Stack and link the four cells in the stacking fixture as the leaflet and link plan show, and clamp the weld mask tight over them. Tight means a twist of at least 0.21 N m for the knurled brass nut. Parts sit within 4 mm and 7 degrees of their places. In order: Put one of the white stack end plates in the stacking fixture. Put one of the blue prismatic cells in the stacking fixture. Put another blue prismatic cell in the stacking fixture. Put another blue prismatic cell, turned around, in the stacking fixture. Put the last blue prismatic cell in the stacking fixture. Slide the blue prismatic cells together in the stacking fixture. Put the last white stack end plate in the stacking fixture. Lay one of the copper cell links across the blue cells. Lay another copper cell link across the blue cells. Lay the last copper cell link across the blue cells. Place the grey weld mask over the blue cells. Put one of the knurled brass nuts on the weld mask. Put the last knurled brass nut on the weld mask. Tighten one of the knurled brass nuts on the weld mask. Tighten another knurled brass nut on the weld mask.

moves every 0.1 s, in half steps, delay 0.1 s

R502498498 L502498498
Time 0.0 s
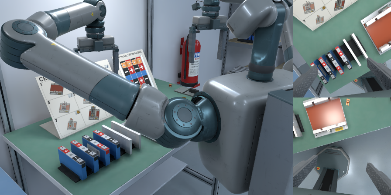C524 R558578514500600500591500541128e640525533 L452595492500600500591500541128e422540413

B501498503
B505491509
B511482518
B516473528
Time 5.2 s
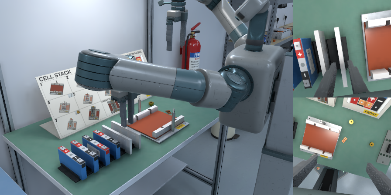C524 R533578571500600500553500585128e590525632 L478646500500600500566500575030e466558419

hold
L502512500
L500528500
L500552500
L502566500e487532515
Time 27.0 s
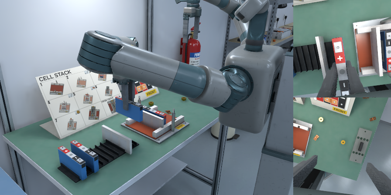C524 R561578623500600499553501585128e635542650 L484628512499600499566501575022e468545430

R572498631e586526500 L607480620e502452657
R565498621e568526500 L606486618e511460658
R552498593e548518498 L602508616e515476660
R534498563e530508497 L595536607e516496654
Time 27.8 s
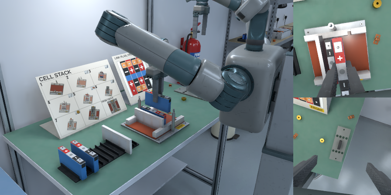C524 R575578649500600499553500585128e652547650 L512642544500600499566501575022e470542478

L504534500e495524516
Le497512508
hold
hold
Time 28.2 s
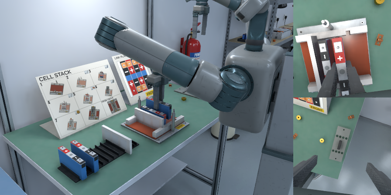C524 R575578649500600500553500585128e652547650 L513646545500600500566500575022e469545480

hold
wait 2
R503496494 L500496496
R503494492 L499496494
hold
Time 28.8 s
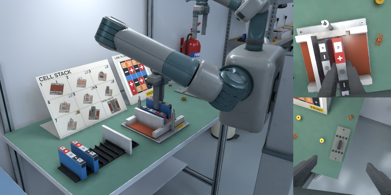C524 R575578649500600500553500585128e652546650 L513646545500600500566500575022e469545480

hold
hold
hold
L502502496
L502510496
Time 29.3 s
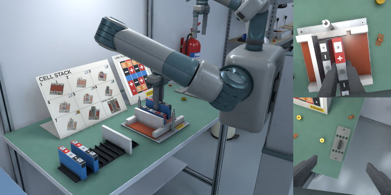C524 R575577648500600500553500585128e652546650 L513647544500600500566500575022e469545480

L502516496
L500518498
L500522498
L500524496
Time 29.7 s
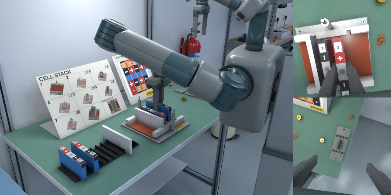C524 R575577648500600500553500585128e652546650 L513650544500600500566500575022e468548481

L502522496
L502518496e499514510
L502512498e499508508
L500506498e500504504
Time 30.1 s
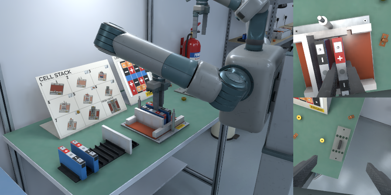C524 R575578648500600500553500585128e652546650 L513655544500600500566500575022e468551482

Le500502502
hold
hold
L500500496500500500510
L500500496500500500505
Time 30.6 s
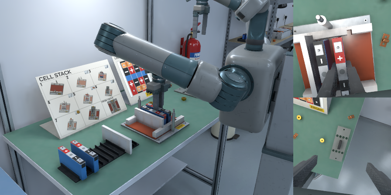C524 R575577648500600500553500585128e652546650 L513655544500600500566500575023e468551482

hold
hold
L502490498
L502472498
